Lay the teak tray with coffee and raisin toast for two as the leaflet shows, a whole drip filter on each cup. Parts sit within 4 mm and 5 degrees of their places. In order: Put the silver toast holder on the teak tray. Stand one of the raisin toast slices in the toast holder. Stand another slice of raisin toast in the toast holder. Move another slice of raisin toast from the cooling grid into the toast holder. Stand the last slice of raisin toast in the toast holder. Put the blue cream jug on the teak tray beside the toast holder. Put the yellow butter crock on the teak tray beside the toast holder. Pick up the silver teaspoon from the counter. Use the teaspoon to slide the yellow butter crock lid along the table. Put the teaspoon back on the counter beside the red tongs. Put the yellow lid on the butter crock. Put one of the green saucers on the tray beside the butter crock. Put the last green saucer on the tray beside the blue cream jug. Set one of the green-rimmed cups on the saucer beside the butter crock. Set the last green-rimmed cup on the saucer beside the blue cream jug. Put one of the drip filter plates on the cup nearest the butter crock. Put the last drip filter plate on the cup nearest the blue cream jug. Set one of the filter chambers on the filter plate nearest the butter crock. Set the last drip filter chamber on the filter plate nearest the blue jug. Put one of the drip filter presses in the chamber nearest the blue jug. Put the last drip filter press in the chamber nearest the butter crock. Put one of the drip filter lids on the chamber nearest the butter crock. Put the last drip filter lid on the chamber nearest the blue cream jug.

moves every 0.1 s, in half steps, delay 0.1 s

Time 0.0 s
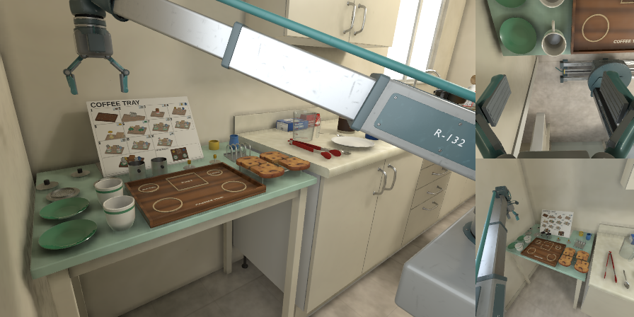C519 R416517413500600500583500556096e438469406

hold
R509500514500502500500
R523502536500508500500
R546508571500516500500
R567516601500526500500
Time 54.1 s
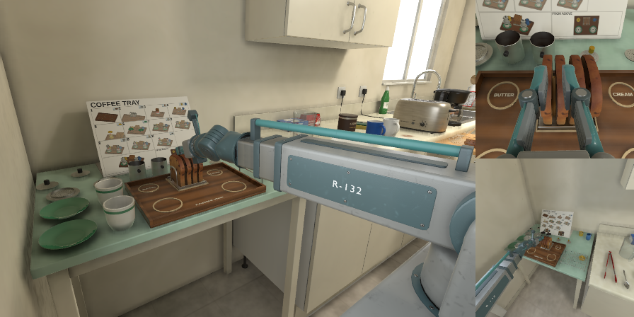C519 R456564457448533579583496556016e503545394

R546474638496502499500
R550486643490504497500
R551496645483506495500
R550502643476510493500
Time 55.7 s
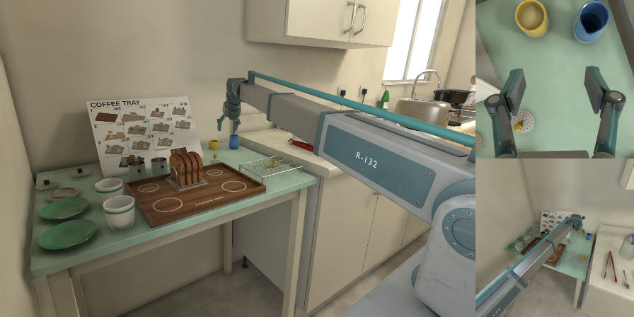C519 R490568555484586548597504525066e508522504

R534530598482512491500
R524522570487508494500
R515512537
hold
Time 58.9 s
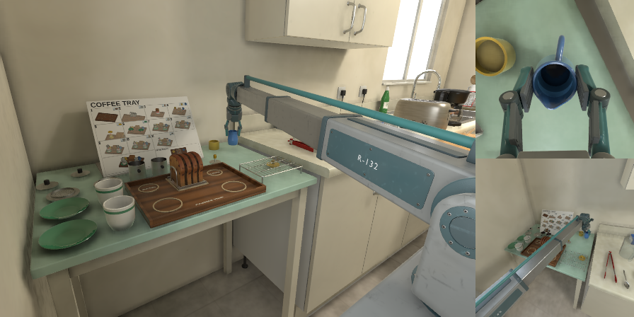C519 R495577569497593537600500509045e505526524

R470472354500548500500
R469482352499550498500
R471488349499554498500
R470494347500554500500
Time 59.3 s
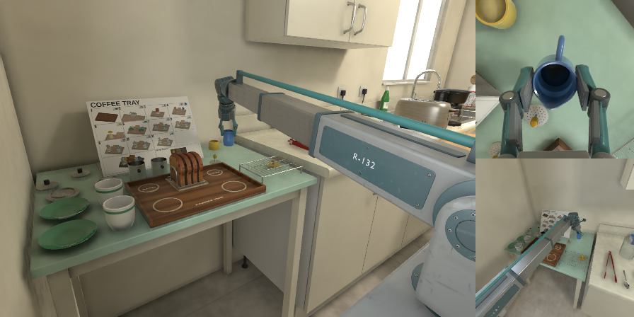C519 R489572544507592537598500482045e496522500

R470498347498554501500
R471504349498552501500
R469508352500550500500
R471514356500544500500
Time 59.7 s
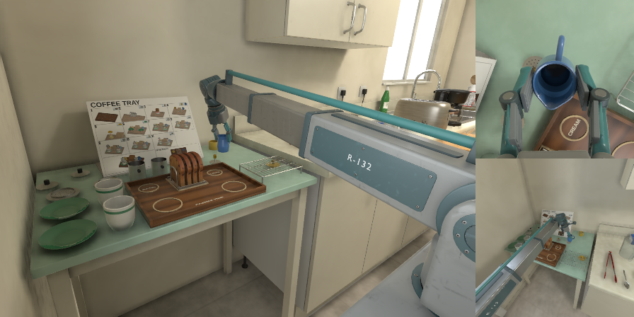C519 R484571517518593533587500451045e486521477

R471520364500538500500
R478522389498528501500
R483520421498518501500
R491514456
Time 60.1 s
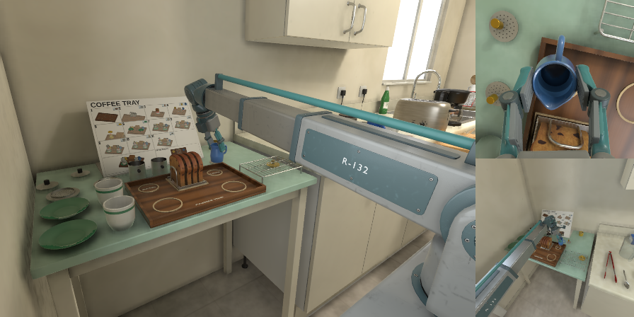C519 R480574496525592529575500433045e479524457

hold
hold
hold
hold
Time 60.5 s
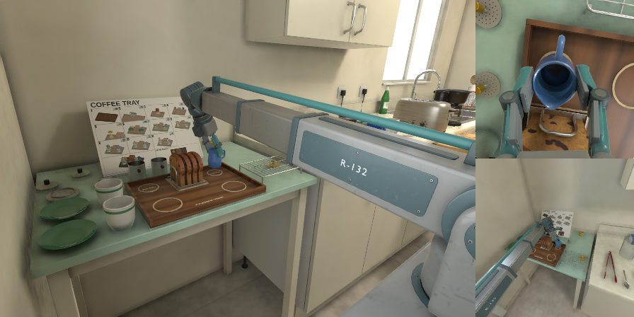C519 R478576488526593527571500429045e478526453

R499518498
R499536498500502500500
R499544498
R500536500
R500520500
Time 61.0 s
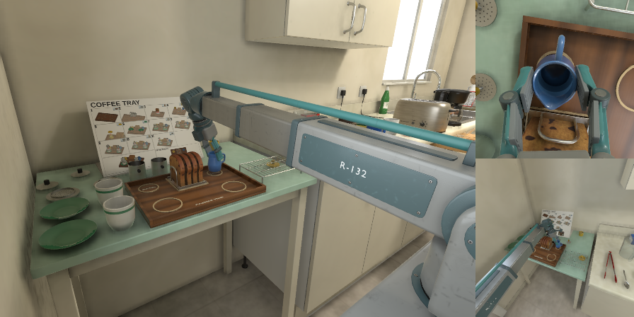C519 R478580488527593526570500429045e478530453

R500510500
hold
hold
R500502500500500500516
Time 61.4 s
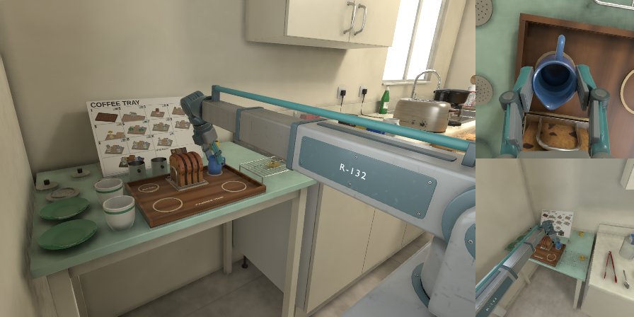C519 R478584488527593526570500429045e478532453

hold
hold
hold
hold
hold
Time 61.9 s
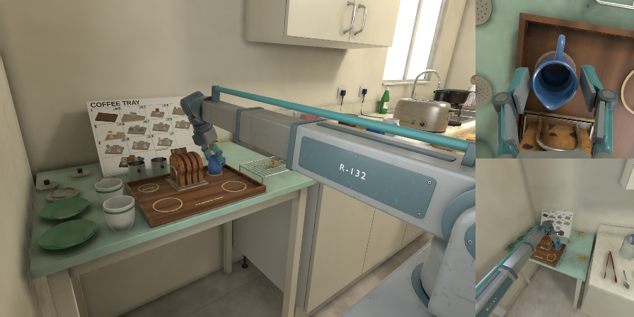C519 R478584488527593526570500429056e478532453

R497488499
R494466496
R498450494
R508448497
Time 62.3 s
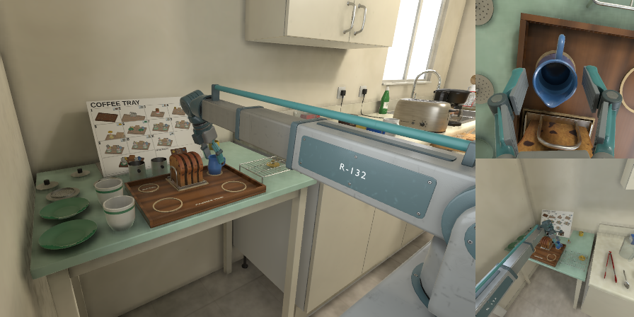C519 R478582488527593526570500429062e477531453

R514454523
R518462564
R512470608500496500500
R505478640502488499500
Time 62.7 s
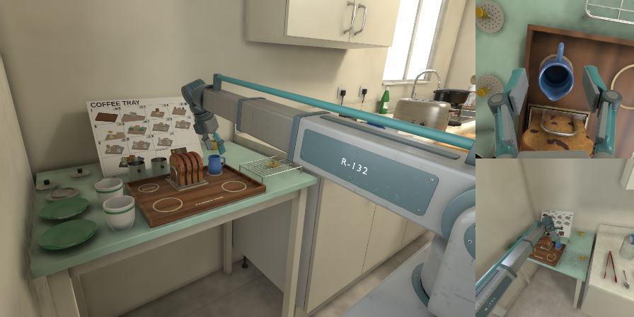C519 R479573491527593526570500429062e479523456

R498486658504476499500
R493494661506462500500
R490502665508448499512
R485510664512438498500
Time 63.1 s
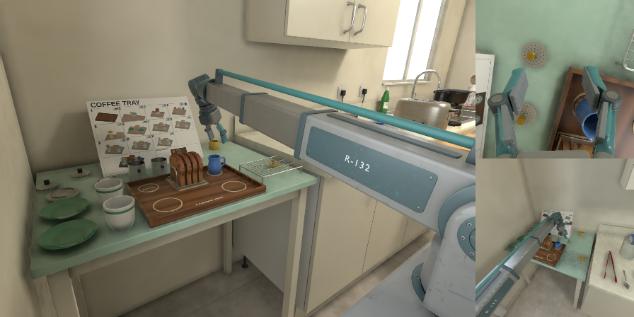C519 R480570517523592531578501438062e479521478

R481516663514432497500
R476524661513430495500
R473534658513434495500
R470544650511440496500
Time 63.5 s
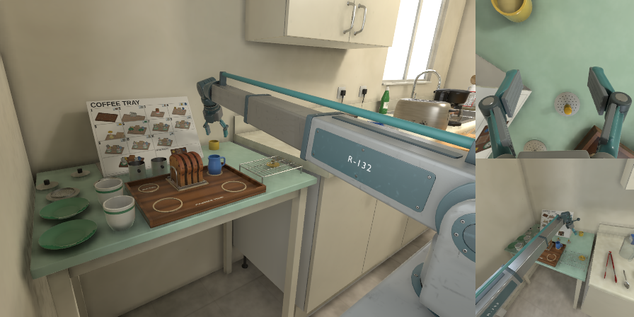C519 R477572542512590542594502467073e482524499

R471546629509450497500
R475540598508464497500
R483528561506478498500
R491514529
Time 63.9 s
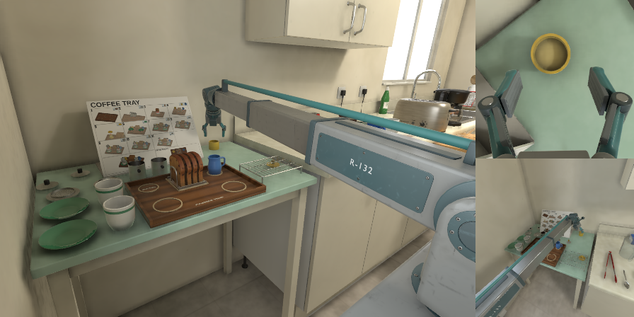C519 R472580569498587549600500503074e484531518

hold
hold
hold
R499518504
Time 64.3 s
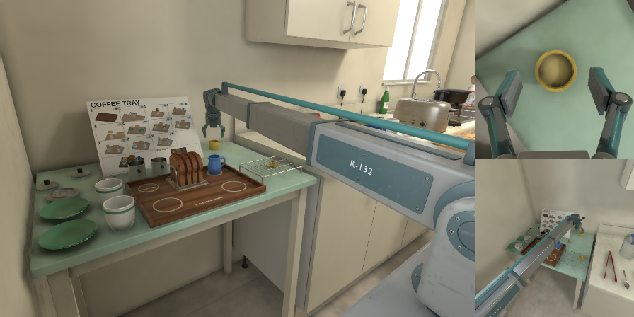C519 R471582572496586550600500507074e483533521

R500536511
R499550515
R499554515
R500544511
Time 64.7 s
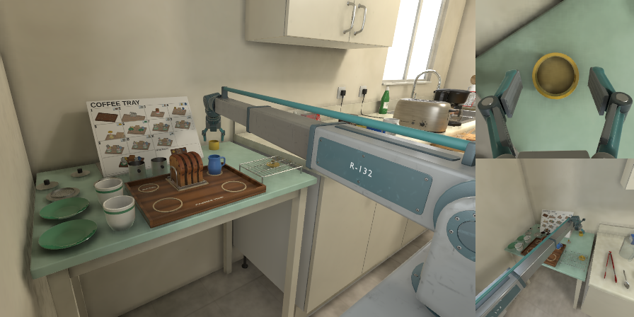C519 R471588574496587550600500507074e483538523

R501532508
R499518504
hold
R500502500
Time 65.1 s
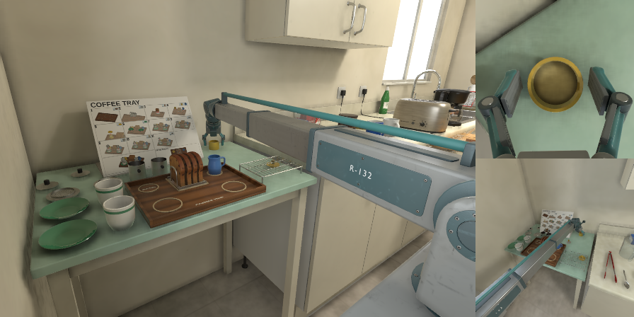C519 R471593575496586550600500507074e483544524

R500500500500500500469
hold
hold
hold
hold
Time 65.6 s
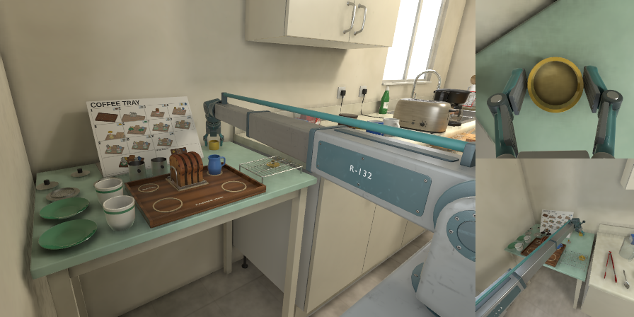C519 R471593575496586550600500507056e483544524

hold
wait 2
R501484497
R502466493
R502446474500498500500
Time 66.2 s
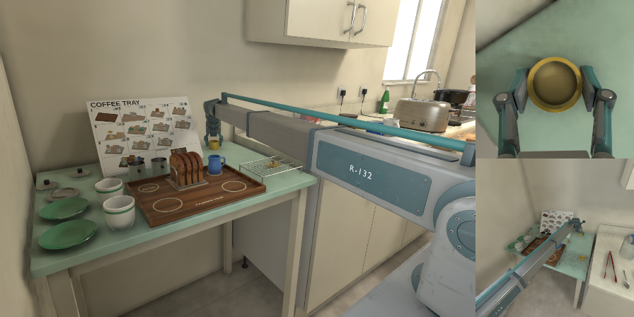C519 R471593575496587550600500507054e483543524

R501432449
R498416420500496500500
R495404400500496500500
R489402383500494500500
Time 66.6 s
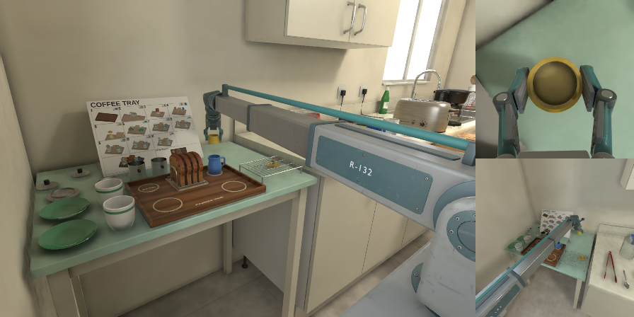C519 R471584570496587550600500508054e484534517

R484406376500494500500
R478416370500492500500
R471422368500492500500
R468432365499492498500
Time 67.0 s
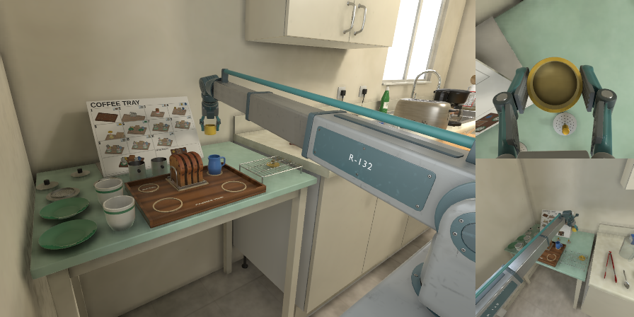C519 R469567550494586550599500512054e483519497

R463438363499492498500
R459446360500492500500
R454452357498492501500
R452462356498492501500
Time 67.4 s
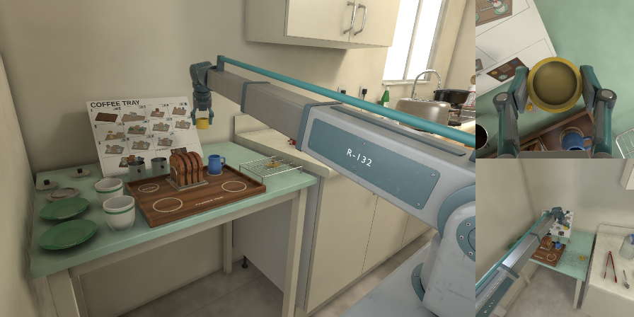C519 R462554523492586550599499517054e480509474

R448470357498492501500
R443482357500490500500
R442490357500490500500
R440506358500490500500
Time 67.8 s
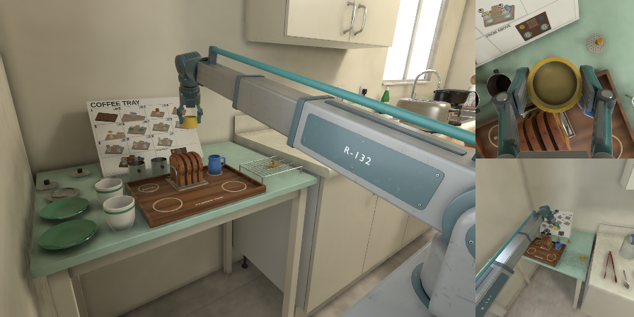C519 R453549498489587549598500522054e474505451

R437522361500492500500
R434542366500492500500
R431560376498492501500
R433584394498492501500
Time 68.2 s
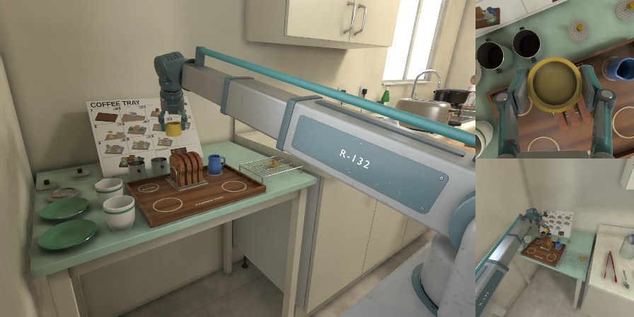C519 R443550477487586549596499527054e467508429

R437602412498494501500
R445620433500494500500
R451622449500494500500
R461602467
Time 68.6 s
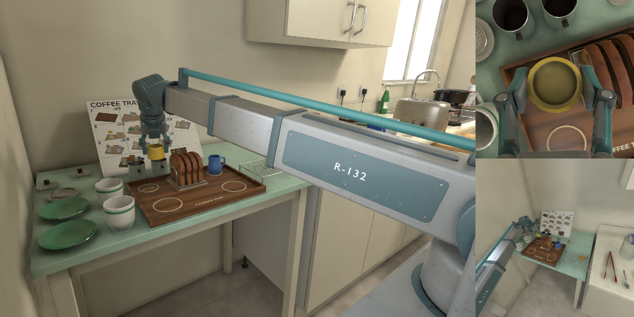C519 R431568457485587548595499531054e458522414

R474576480
R486542490
hold
hold
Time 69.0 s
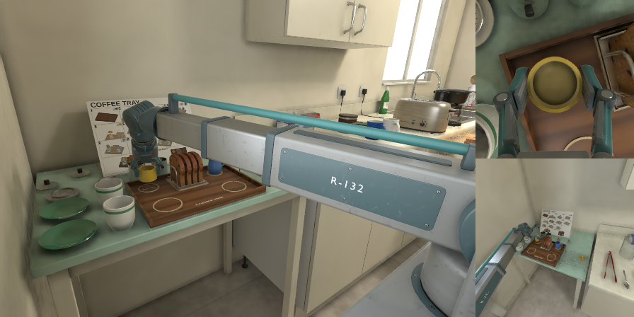C519 R425583453484586548595499533054e454535411

hold
R500518500
R500536500
R500542500
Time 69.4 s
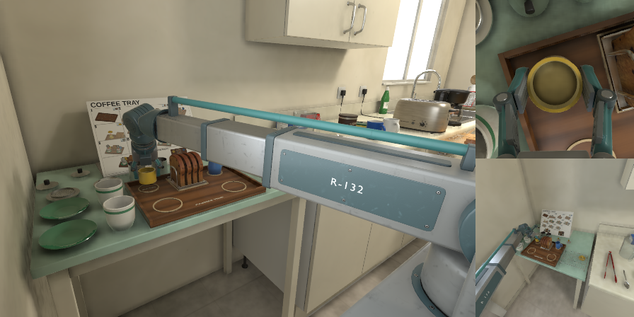C519 R425584453484587547594500533054e454536411

R500536500
R502520499
hold
hold
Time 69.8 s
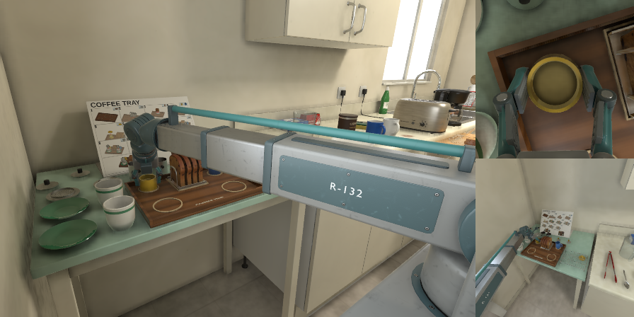C519 R425591453484587548595500533054e454542411

hold
R500502500500498500513
hold
hold
hold
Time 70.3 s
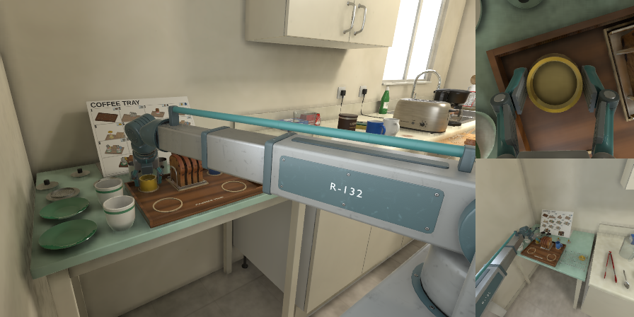C519 R425591453484587547594500533063e454542411

hold
hold
R499496498
R502478493
R505456490
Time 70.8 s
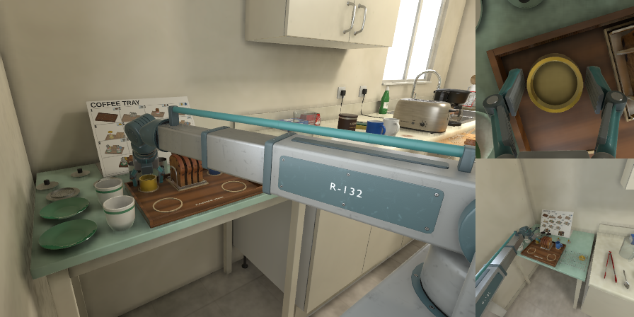C519 R425591453484587547594500534067e454542411

R509444490498504501500
R516436497497506503500
R532420508494514506500
R553400518491522510500
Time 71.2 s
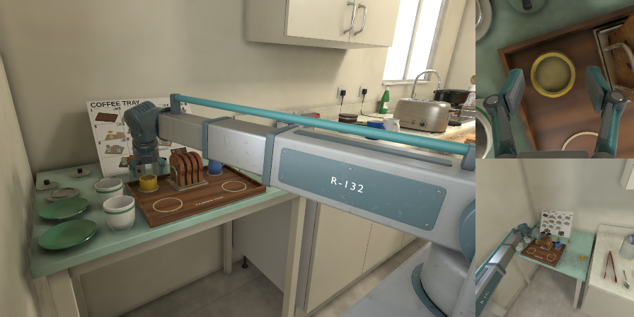C519 R427581451484587547595501531067e456535410

R572386526489530512500
R585382530488534515500
R598390538486538515500
R607400541486540515500
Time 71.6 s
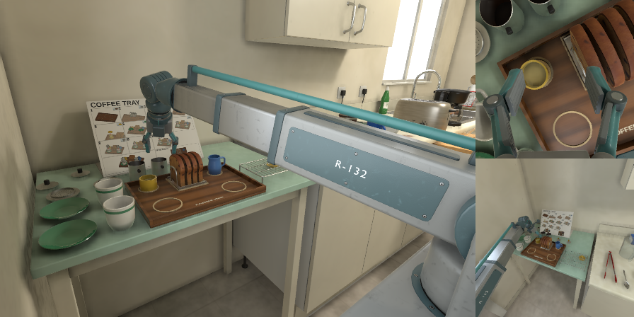C519 R439562456485589544599510514067e465518414

R618414546484544516500
R625426549485546518500
R632438551483550519500
R637448552483552517500
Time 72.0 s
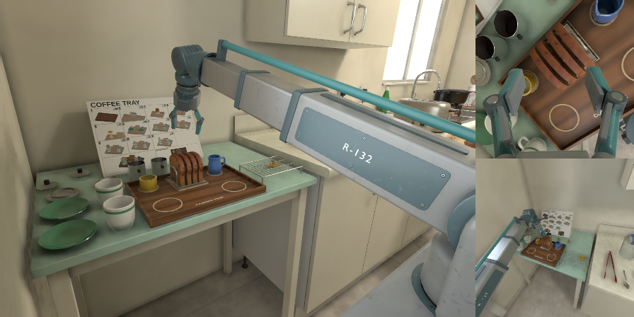C519 R457548463486591540598519490067e481503422

R639458553483556517500
R640464555483556517500
R643472556483558517500
R643478556482560515500
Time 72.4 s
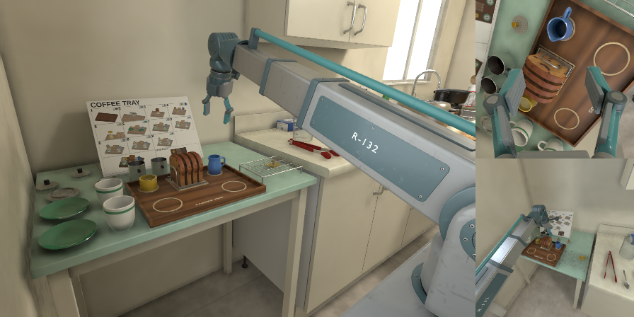C519 R484539473488594533584527453067e501495433

R644484555484562514500
R644490555483562512478
R644496555483562512500
R645500557483564512500
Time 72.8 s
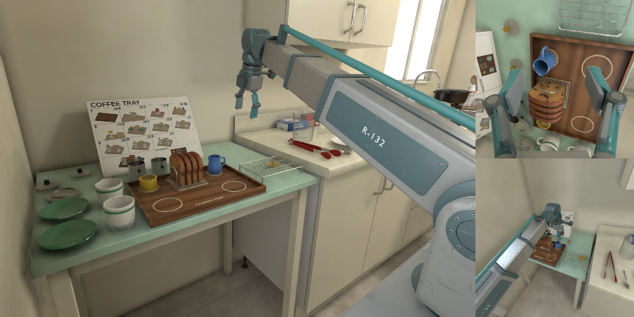C519 R510537482491596527558527423067e522491444

R645504557484564510500
R644508555484564510500
R643514556484564508500
R644518555486564507500
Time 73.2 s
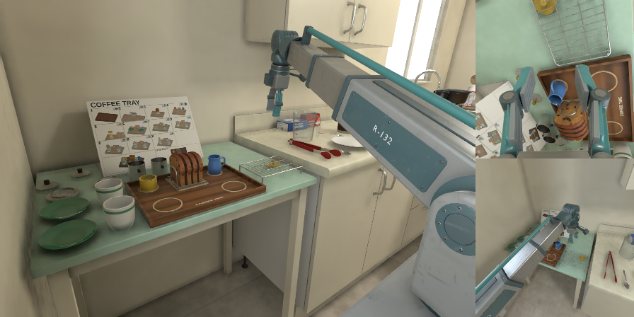C519 R535537492493598520523521405045e542490456

R643522558485562505500
R643526556487560505500
R642532554487560505500
R640538555488558502500
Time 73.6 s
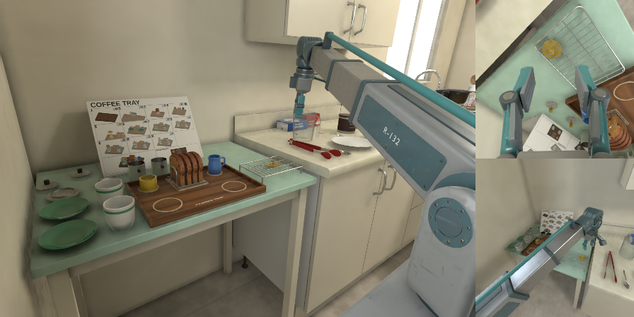C519 R560542502495599514485513402045e562492469

R639542553488556502500
R637546554490554501500
R635554552489552500500
R633560553491550499500
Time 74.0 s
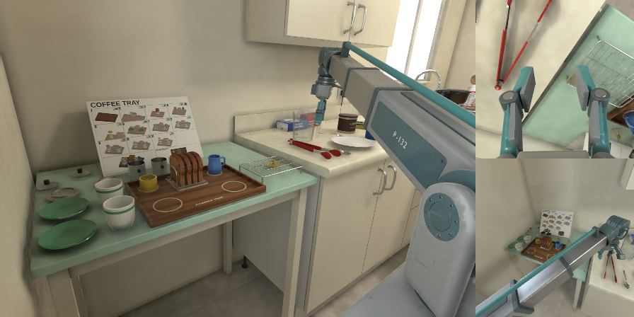C519 R584549511497600508453505412045e583498481

R628572551491546499500
R623580548493544498500
R614588543493540498500
R603588540495534498500
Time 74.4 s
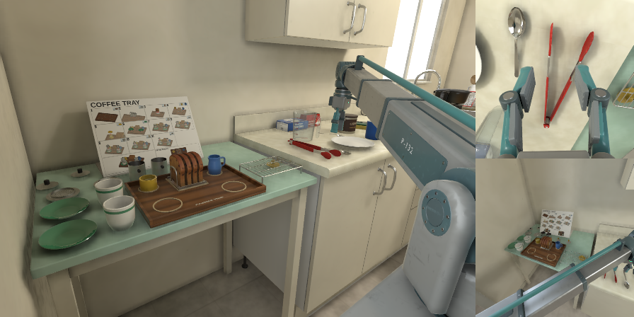C519 R606562520499600503430501428045e602508493

R581576531495526498500
R557558523497518499500
R532532512499512498500
hold
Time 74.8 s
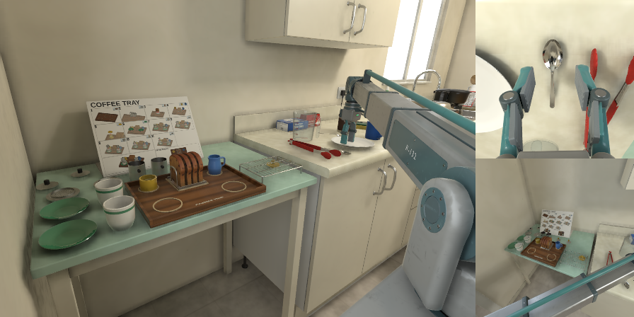C519 R620574525500600500420500440045e615519501

hold
hold
R497516497500502500500
R494534496500506500500
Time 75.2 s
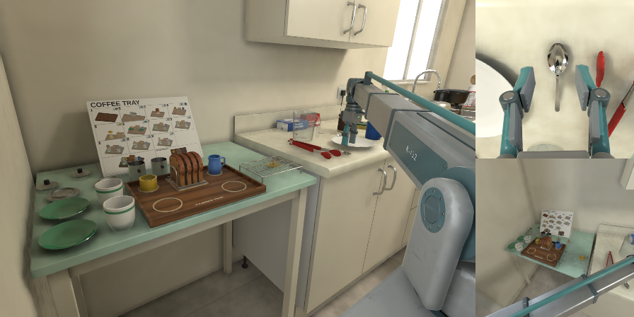C519 R621575526500600500419500441045e616521501

R494550496
R497552497500504500500
R499544498
R500532500
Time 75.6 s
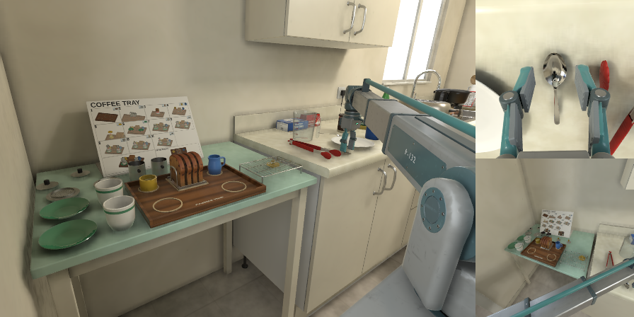C519 R620583525500600500417500444045e615527500

R500518500
hold
hold
R500500500500500500476
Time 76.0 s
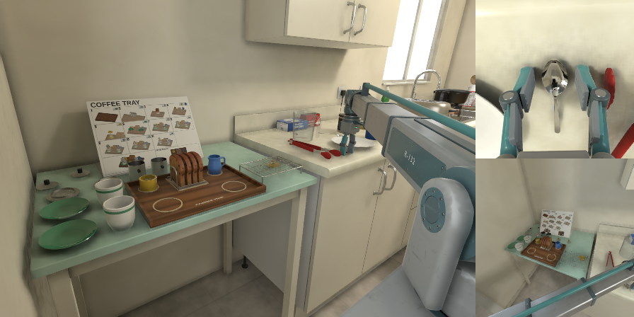C519 R620586525500600500417500444045e615531500

hold
hold
hold
hold
hold
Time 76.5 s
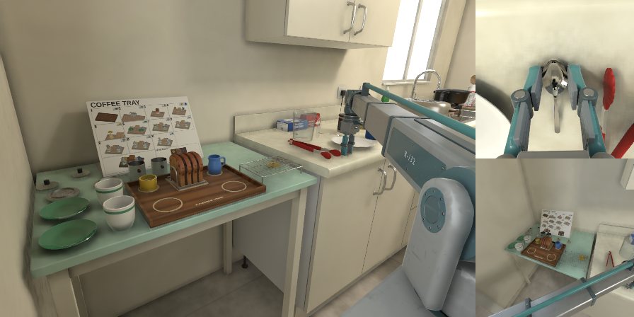C519 R620586525500600500417500444028e615531500

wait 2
R499478498
R499454498
R494438494500492500500
R483432489500482500500
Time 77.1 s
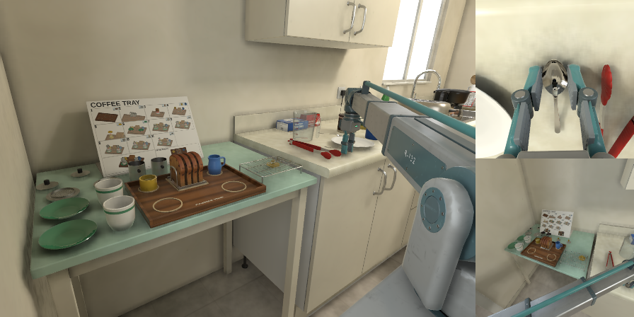C519 R620585525500600500417500444027e615528500

R460418478498462501500
R438402473498444501500
R415402475498428501500
R402416486497420499500
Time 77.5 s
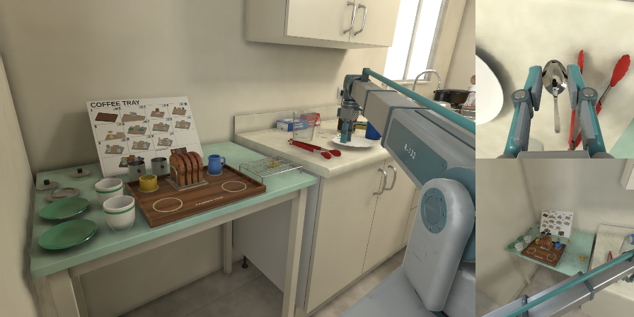C519 R616572522500600500426500433027e610516498

R393440497498416501500
R391456509498414501500
R393472514498414501500
R392482519498414501500
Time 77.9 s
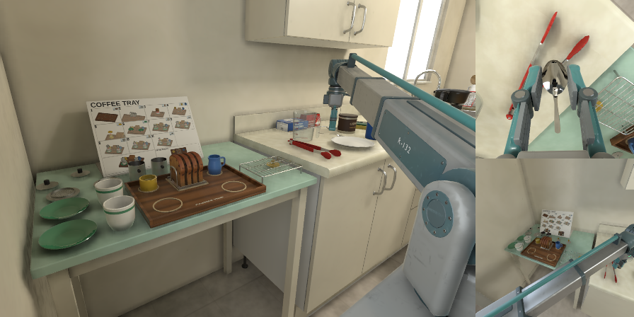C519 R597557520501600499472499404027e594505497

R395492522496416501500
R399500525496416501500
R402508528497416503500
R403514532499414503500
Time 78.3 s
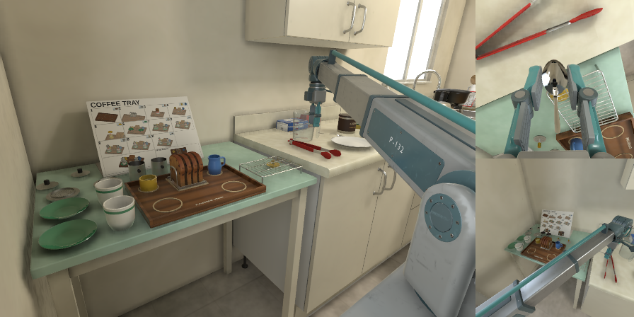C519 R578555524502600498523497403027e578503501

R406520533499414503500
R406526535499414503500
R407534537497416503500
R410542540497416503500
